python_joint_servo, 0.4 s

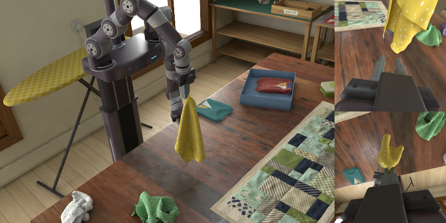R joints -14 47 -11 100 0 43 19, 500 -77 428, 1 0 -100, -8 -100 0, 3. L joints -28 65 73 51 -1 -67 -1, 423 -5 146, 74 -41 -53, -48 -88 0, 29. Torso joints 987. Base. Camera 1366 -1011 1214, -60 57 -56, 72 69 -9
right.servo_j([-0.251, 0.825, -0.192, 1.753, -0.003, 0.745, 0.333])
right.gripper.move(0.003)
left.servo_j([-0.485, 1.128, 1.275, 0.885, -0.015, -1.163, -0.009])
left.gripper.move(0.029)
torso.move(0.987)
base.move(0.000, 0.000, 0.000)

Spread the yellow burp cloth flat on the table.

right.servo_j([-0.252, 0.825, -0.192, 1.753, -0.003, 0.746, 0.335])
right.gripper.move(0.000)
left.servo_j([-0.440, 1.298, 1.149, 0.734, -0.023, -1.127, -0.006])
